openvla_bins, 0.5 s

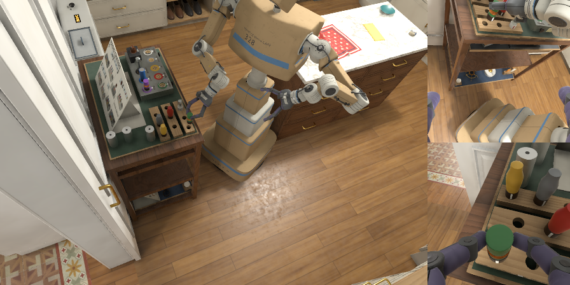R -120 -143 1507, -65 70 29, -59 -71 38, 21, tips 0 -19 145, 0 19 146. L 245 -183 1405, -75 12 65, -9 -99 8, 126, tips 0 75 146, 0 -74 147. Base. Camera 2224, 8 -52 -85

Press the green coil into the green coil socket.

127 48 157 127 133 137 13 128 128 128 128 128 128 128 128 128 128 128 128 255 128 128 128 128 128 128 128 128 128
